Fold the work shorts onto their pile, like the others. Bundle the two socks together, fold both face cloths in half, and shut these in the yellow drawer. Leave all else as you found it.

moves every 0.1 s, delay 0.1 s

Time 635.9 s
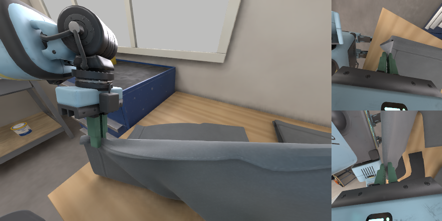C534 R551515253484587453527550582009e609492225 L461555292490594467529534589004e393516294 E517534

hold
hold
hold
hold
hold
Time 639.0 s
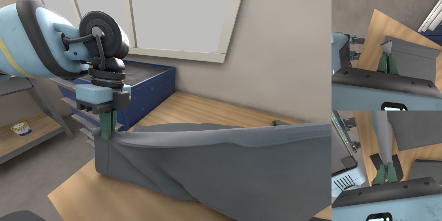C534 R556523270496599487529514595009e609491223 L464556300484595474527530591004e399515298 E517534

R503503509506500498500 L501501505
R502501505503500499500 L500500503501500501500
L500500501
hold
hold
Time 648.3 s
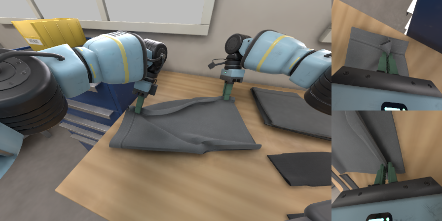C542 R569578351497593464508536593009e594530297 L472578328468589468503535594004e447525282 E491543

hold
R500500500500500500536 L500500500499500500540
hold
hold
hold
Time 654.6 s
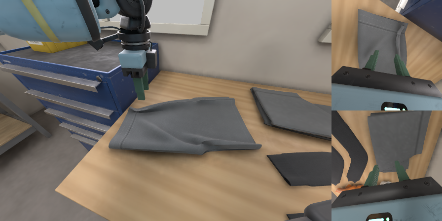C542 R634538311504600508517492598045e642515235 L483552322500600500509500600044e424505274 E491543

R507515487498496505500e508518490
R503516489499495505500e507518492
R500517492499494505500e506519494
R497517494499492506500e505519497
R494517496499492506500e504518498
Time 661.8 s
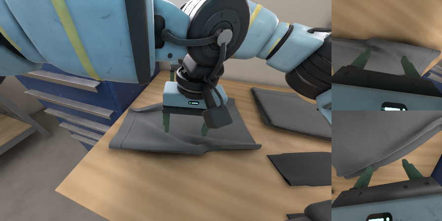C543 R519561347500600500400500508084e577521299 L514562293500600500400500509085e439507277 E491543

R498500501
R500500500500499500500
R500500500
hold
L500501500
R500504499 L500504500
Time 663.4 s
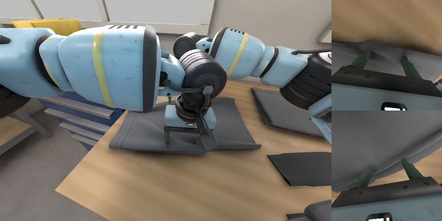C542 R518578343500600501400499508084e582529300 L514578295500600500400500508085e439515280 E491543

hold
L500500500
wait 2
R500502500 L499502500
R500504500 L499503500
R500504500 L500504500
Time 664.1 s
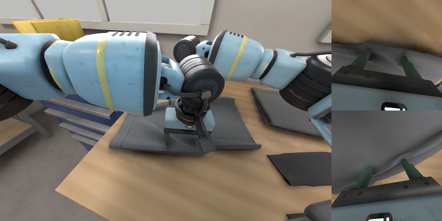C542 R518580343499600501400499508084e582530300 L514580295500600500400500508085e439516280 E491543

R500504500 L500504500
R500504500 L500504500
R500505500 L500504500
R500505500 L500504500
R500504499 L500504500
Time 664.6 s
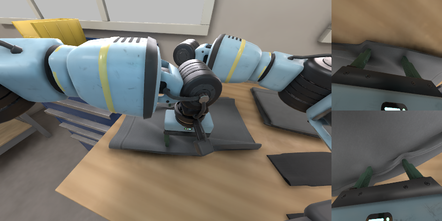C542 R517582343499600501400499508084e582531301 L514582295500600500400500508085e439517281 E491543

R500505499499500500500 L500504500
L500505500
R500504500
hold
hold
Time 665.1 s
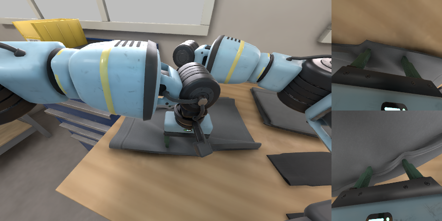C542 R517582343500600500400500508084e582532301 L514583295501600500400501508085e439518281 E491543

R500505500
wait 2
R500505500500500501490 L500504500500500501490
R500505500500500501490
R500504500500500500490
hold
R500505500
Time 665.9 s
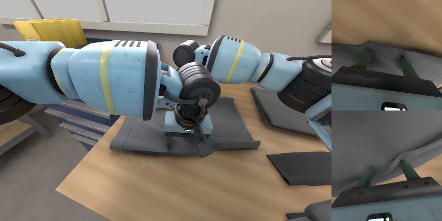C542 R518582343500600501400500508073e582531301 L514583295501600500400501508075e439518281 E491543

R500505500499500501500 L499503501500500501497
L499504501500500501490
R500504500500500501503
L499504500500500501509
R500505500
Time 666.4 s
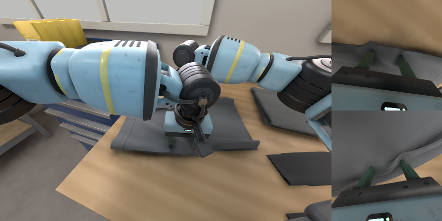C542 R518582343500600501400500508076e582532301 L514583295501600501400501508066e439518281 E491543

R500505500499500500497
L500504501
hold
hold
R500505500500500501490 L500504501500500501490
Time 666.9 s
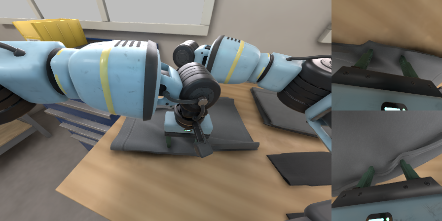C542 R518582343500600500400500508073e582532301 L514583295501600501400500508075e439518281 E491543

R500504500500500501490
hold
R499505501
R500505501500500500490 L499504500500500501490
R500505500500500500490
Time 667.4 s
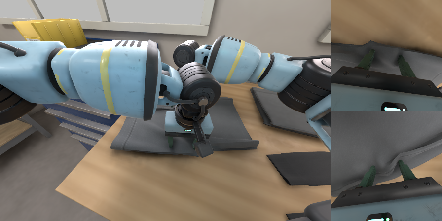C542 R518582343500600500400500508063e582532301 L514583295501600501400500508065e439518281 E491543

R499505500499500501490
hold
L499504501499500501490
R499504501500500500500
L499505501500500501497
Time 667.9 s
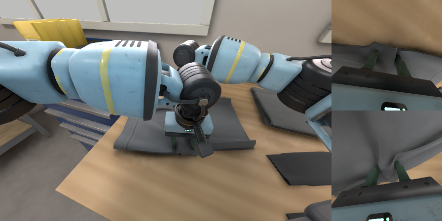C542 R518582343500600500400500509045e582532301 L514583295501600500400501508046e439518281 E491543

R500505500
R500505500500500501490 L499504500500500501490
L499504500500500501490
hold
R499505501500500500497
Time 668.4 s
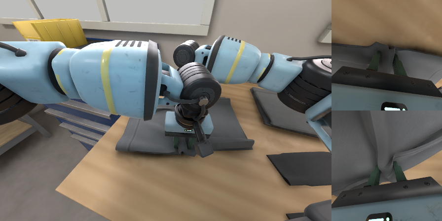C542 R518582343500600500400500509036e582532301 L514583295500600501400500508034e439518281 E491543

hold
hold
R500504500500500501490 L499504501500500500490
R500504500500500501490
R500505501
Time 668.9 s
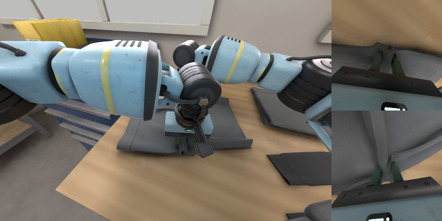C542 R518582343499600501400499509024e582532301 L514583295501600501400501508024e439518281 E491543

hold
R499505500499500500490 L499505501499500501490
R499505500499500500490 L499504501499500501490
R499505501500500500493 L499504500500500501492
R500505501500499500493 L499504500500500501492
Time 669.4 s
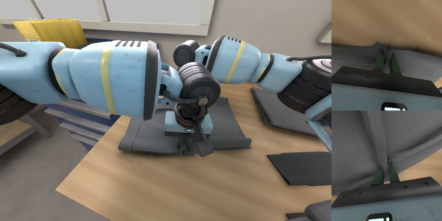C542 R518582343499600500400499509011e582532301 L514583295501600500400501508011e439518281 E491543

R499505500500499500495
R499505500500500500495 L499505500
R499505501500500500495
hold
L499504500
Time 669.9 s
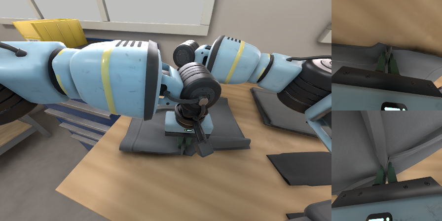C542 R518582343500600500400500508008e582532301 L514583295500600500400500508008e439518281 E491543

hold
hold
R500504500
hold
R499505501 L499505500
hold
L499504500
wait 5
L499505500
hold
L499504500
hold
hold
hold
hold
L499505500
hold
hold
L499504500
hold
hold
hold
hold
L499505500
hold
hold
L499504500
hold
hold
hold
hold
L499505500
hold
hold
L499504500
hold
hold
hold
hold
L499505500
hold
hold
hold
Le498514504
L499505500500501500500e497524507
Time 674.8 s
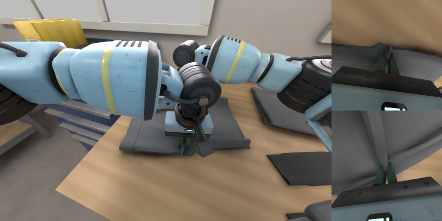C542 R518582343500600500400500508008e582532301 L514583295500600500400500508008e439520282 E491543

Le497526506
Le499529506
R500503500 L500503500e499523504
R500498500 L500498499e501511502
R499492500 L500492499
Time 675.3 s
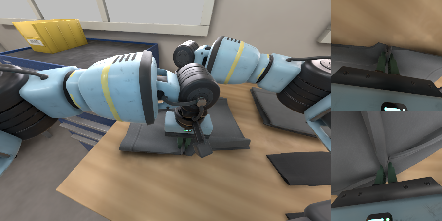C542 R518582343500600500400500508008e582532301 L514583295501600500400501508008e438530284 E491543

R499484499 L499483499
R500477500 L499476499
R500475500 L500473499
R500474500500501500500 L500473499
R500473500 L499473499499501501500
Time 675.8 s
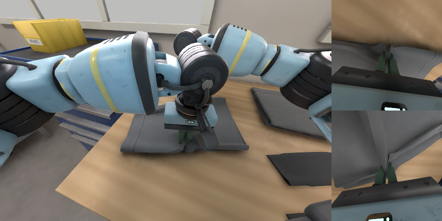C543 R517572343500600500400500508008e581527300 L514572294500600501400500508008e438524283 E491543

R501474500500503501500 L497473499500503502500
R502473501500507502500e500484496 L495473500500508502500
R505473501501511503500 L492473502500511503500
R506472501501512503500 L488473503500512503500e497481494
R508473500501512503500 L486472504501512503500e494480493
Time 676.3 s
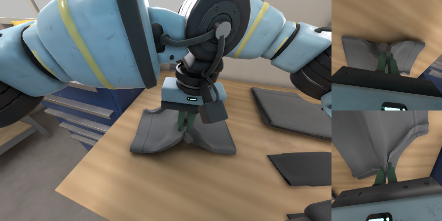C543 R519557342496600501402496520008e582519298 L511557295497600501402497521008e439516280 E491543

R509475499501512503500 L485474504501511503500e495484494
R509478499501512503500 L485478505501511504500
R507480499501512504500 L486480507501512504500
R506482498502512504500 L488482507502512504500
R506484497503512504500 L489484507503511504500
